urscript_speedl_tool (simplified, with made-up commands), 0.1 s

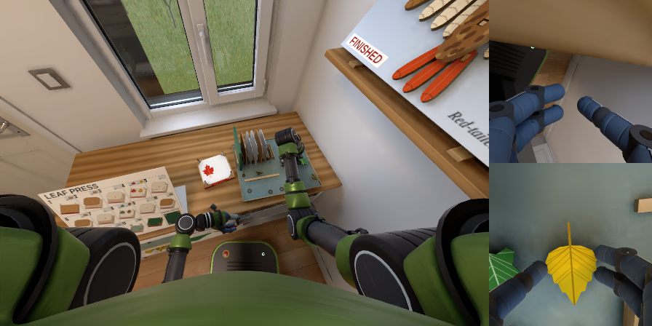R 244 760 467, -1 100 0, -98 -1 -20, 45, tips 0 -31 145, 12 31 147, -12 30 146. L -42 792 149, 56 83 0, 74 -50 46, 12, tips 0 15 145, 12 -14 146, -12 -14 146. Base. Head 1 59. Camera 1598, 0 85 52, 100 0 0

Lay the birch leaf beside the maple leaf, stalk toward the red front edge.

right: speedl(in_tool([0.020, 0.061, -0.099, -0.34, -0.06, -0.61]), a=5)
right: rq_move(171)
right: set_thumb([0.000, 0.000, 0.000])
right: set_index([0.000, 0.000, 0.000])
right: set_middle([0.000, 0.000, 0.000])
left: speedl(in_tool([0.000, 0.000, 0.000, 0.00, 0.00, 0.00]), a=5)
left: rq_move(230)
left: set_thumb([0.000, 0.000, 0.000])
left: set_index([0.000, 0.000, 0.000])
left: set_middle([0.000, 0.000, 0.000])
set_base([0.000, 0.000, 0.00])
set_head([0.00, 0.00])
